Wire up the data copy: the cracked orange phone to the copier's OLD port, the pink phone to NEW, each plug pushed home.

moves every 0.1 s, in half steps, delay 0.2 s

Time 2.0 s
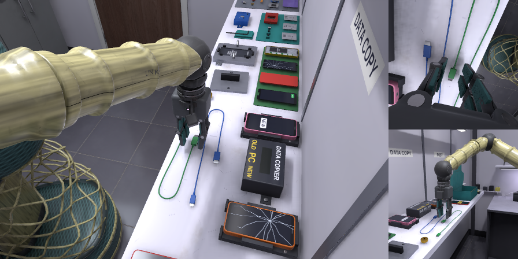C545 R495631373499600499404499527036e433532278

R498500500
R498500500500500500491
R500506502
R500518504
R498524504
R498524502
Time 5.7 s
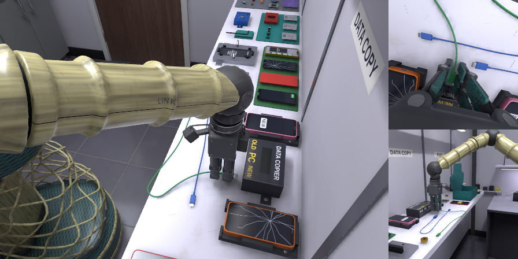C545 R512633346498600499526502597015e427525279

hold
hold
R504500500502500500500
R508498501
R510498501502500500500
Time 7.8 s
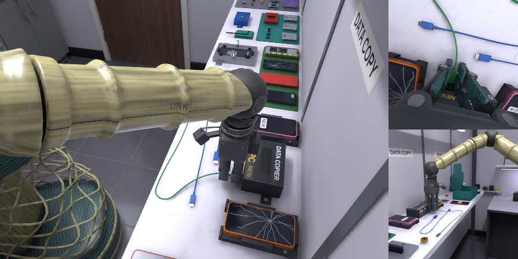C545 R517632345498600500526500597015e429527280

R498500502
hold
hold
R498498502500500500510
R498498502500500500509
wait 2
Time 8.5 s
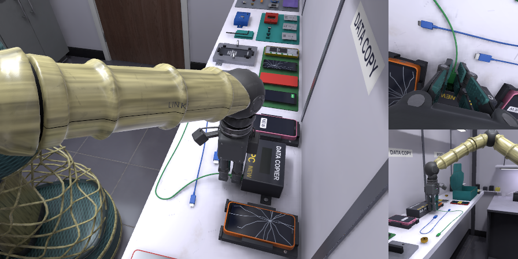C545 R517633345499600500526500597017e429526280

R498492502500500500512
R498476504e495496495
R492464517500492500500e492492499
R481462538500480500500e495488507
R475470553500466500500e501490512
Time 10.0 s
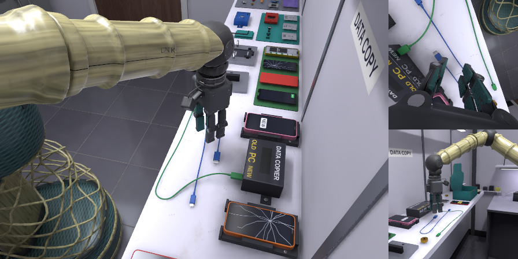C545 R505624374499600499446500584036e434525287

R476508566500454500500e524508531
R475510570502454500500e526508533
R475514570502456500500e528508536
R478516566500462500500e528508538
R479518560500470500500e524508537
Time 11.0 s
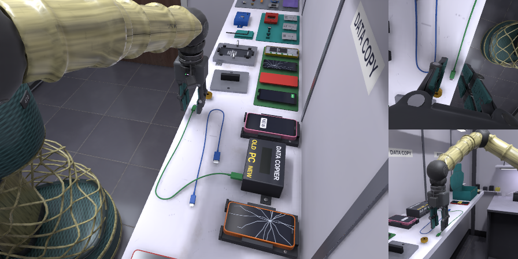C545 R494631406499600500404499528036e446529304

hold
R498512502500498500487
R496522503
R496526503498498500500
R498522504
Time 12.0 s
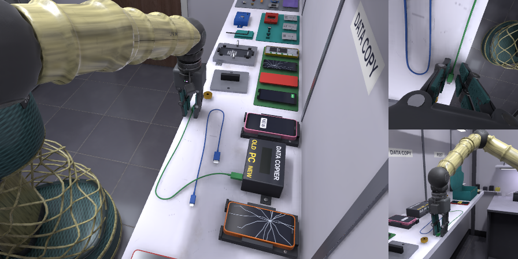C545 R493637407499600500404499527023e448531307

R500504500500500500487
hold
hold
hold
hold
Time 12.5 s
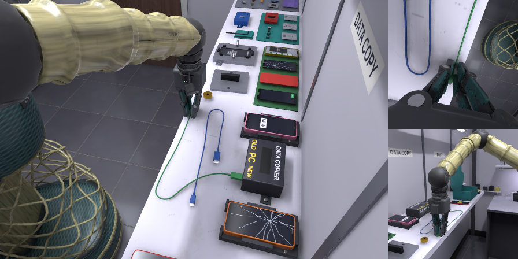C545 R493637407499600500404499527011e448531307

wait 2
R502490500e499502494
R504474497500502500500
R511464489500518500500
R516464484500536500500
R520476482500546500500e486482496
R524486481500552500500e488484499
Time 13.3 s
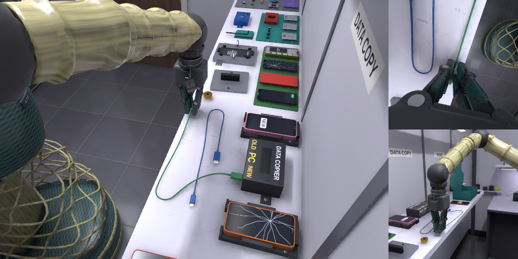C545 R494633406499600500405499532011e447529305

R524492481500556500500e491484505
R524494483498556500500e491482509
R526496485498554500500e493484511
R528500485500554500500e494486513
R530500485500554500500e496486514
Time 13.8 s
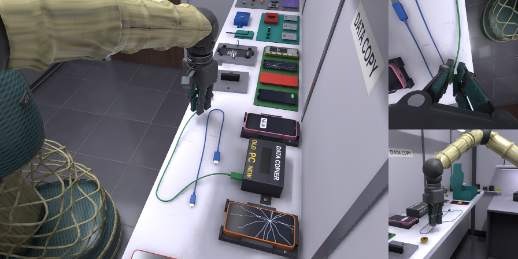C545 R501629401499600500432499574011e444524306

R530500485500554500500e498488516
R530502487498554498500e498488520
R532504488498554498500
R533506490500552500500
R535508490500552500500
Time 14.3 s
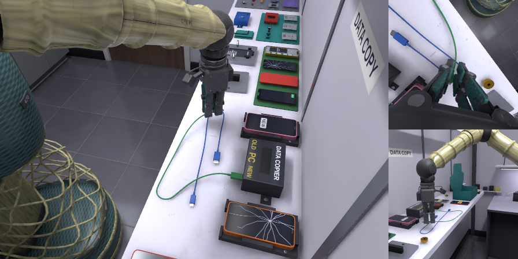C545 R509629397499600500479500598011e443521310

R533510490500544500500e508498521
R529510491500534498500e508504513
R523510493500520498500
R517508494500508500500
R508504497
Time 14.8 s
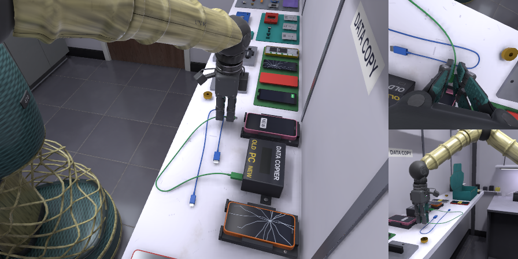C545 R518631394499600500523501597011e444520316

hold
hold
hold
hold
R502500500
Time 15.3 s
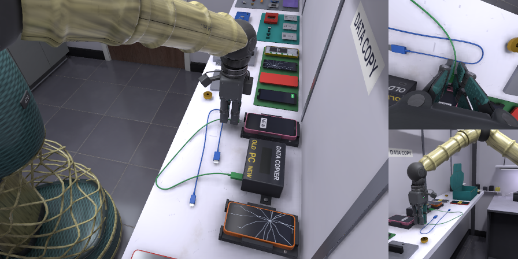C545 R520633393499600500526501597011e445521316

R504500500
R508500501
R510500501
R508500499
R508500497500500498500
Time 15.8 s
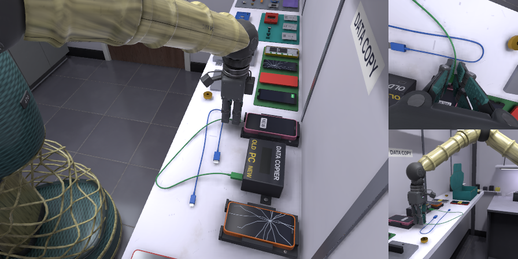C545 R522633393499600500526501597011e446521317

R510500497
R510500497
R510498497
R513498495
R515500496
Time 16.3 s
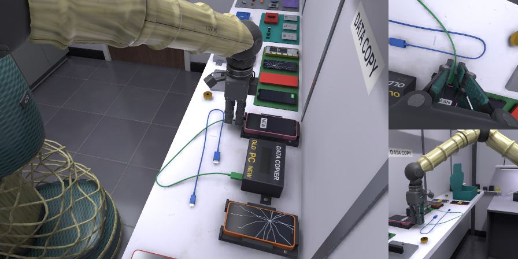C545 R524633392499600500526500597011e446522317

hold
hold
R504500498
R500500500
R498498500
hold
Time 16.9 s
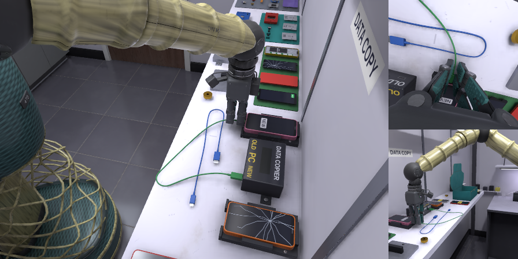C545 R525633392499600500526500597011e447523317

R498498502
R498500502
hold
hold
hold
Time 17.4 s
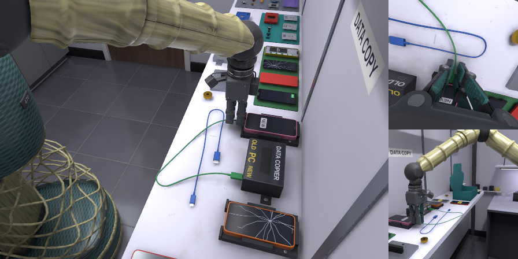C545 R524633392500600500526500597011e446522317

hold
hold
R498498502
hold
hold
R498498502500500500510
R498498502500500500507
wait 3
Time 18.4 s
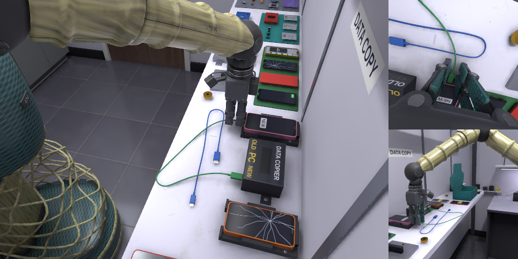C545 R524633392500600500526500597018e446522318

hold
R498490500500500500518
R498476498e493496489
R490464487500508500500
R478462467500520500500
R471468456500532500500
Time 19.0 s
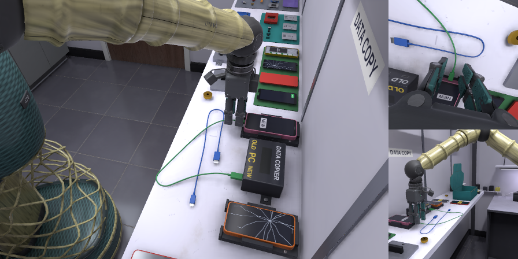C545 R524629392500600500527500596036e445521317

R470480452500542500500
R474492452500548502500e467472476
R474498452500550502500e468476478
R474500450500550500500e466474482
R474498449500550500500
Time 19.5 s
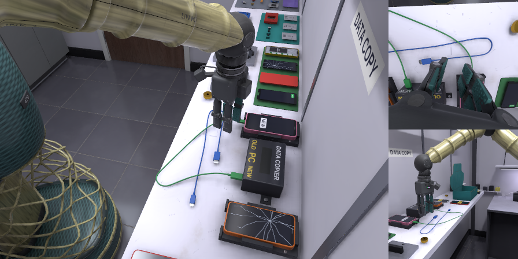C545 R516624379499600500560500580036e436513310

R472500448500548502500
R472502448500548502500
R472504446498548500500e465476488
R471504444498546500500
R471506442500546500500
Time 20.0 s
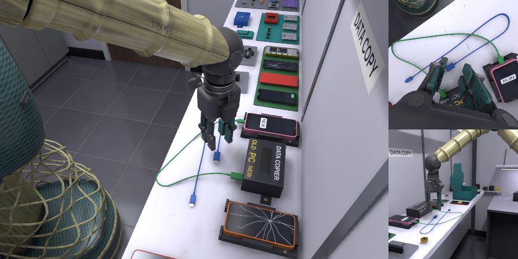C545 R509624365499600500590500544036e426505305

R473506442500546500500
R471510442500544502500e467480490
R469512438498540502500e469484486
R469514438498536500500e471486486
R474516447500528500500
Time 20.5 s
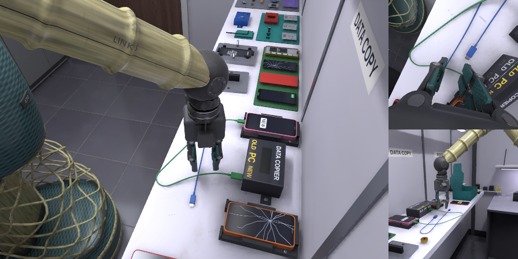C545 R501627348499600500600501501036e416499302

R481518461500518500500
R487518476
R493512489
R498504496
hold
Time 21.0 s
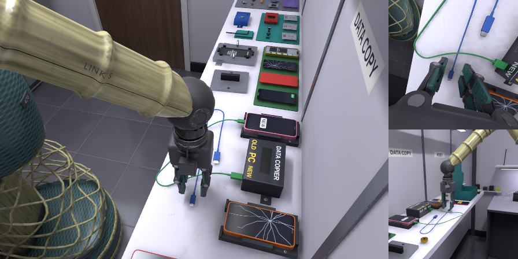C545 R495631337500600500599500483036e411497298

hold
R500510500500500500487
R500520500
R500524500
R500522500e512510499
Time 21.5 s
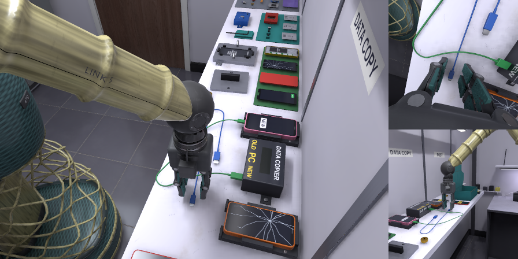C545 R495633337500600500599500483030e411497298

R498514500e510508499
R498506500e506504501
R500502500e502502500
Re502502500
R500502502500500500477
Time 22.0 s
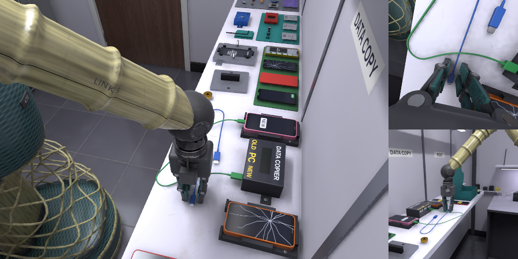C545 R495637336499600500599501483023e414499299

hold
hold
hold
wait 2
R502488498500498500500
R502476498500494500500
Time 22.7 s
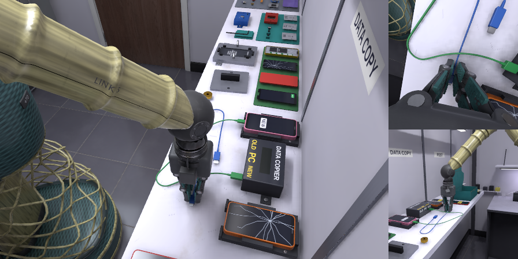C545 R495637336499600500599501483011e414499299

R500476496500476500500e485508470
R501482492500456500500e490520452
R504490486500446500500e492526447
R502494486500444500500e494528447
R502496486500444500500e494530449
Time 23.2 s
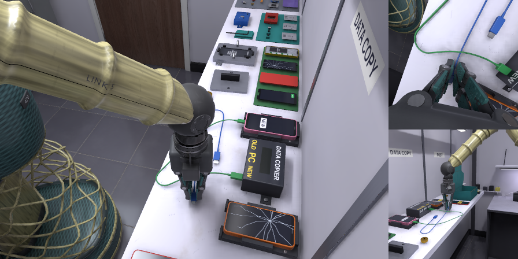C545 R495633335500600500600500501011e411500293

R502496486500444500500e496530453
R502498482498444500500e496532453
R504498480498444500500e496534453
R504500480500444502500e497536455
R506500481500444502500e497536457
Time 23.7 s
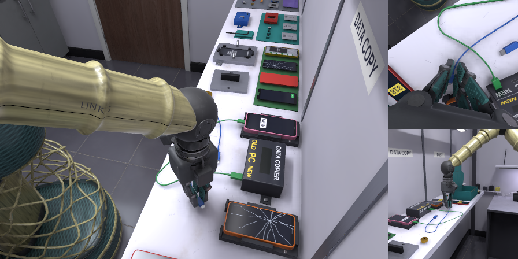C545 R496631331500600500585500553011e409509279

R509502479500446500500
R509502479500448500500
R509502479500452500500
R510502483500462500500e499528474
R509502489498476500500e504520484
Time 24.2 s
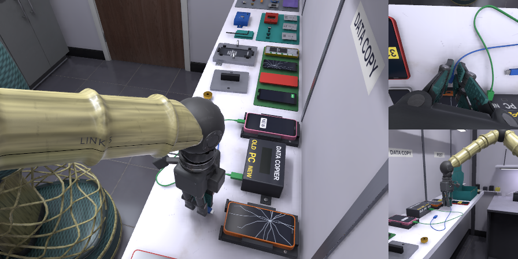C545 R498632325499600500546500589011e409518268

R509504493498488500500e505510495
R506502499e502504498
hold
R500498502500500498500
hold
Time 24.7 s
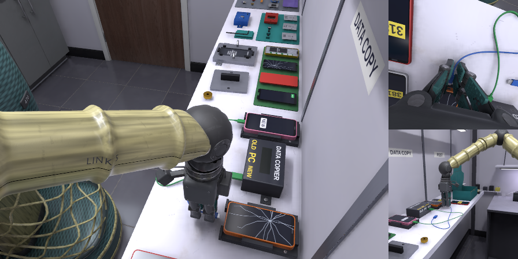C545 R501633322499600500527501596011e409523264

R500498502500500500500
hold
R504498500
R508498501500498500500
R508498501
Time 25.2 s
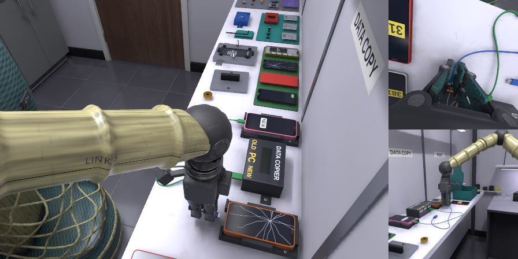C545 R501633322499600500527500596011e409523264

R508498499
R508498497
R510500499
R510500499
R510500497
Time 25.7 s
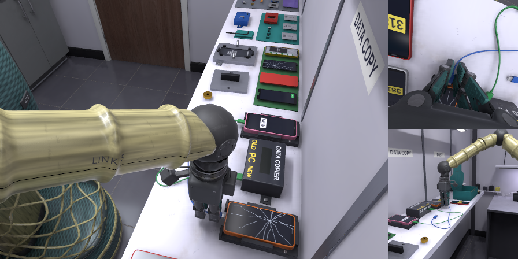C545 R503632321499600500526500597011e411523265

R512500497
R515500496
hold
hold
R504500498
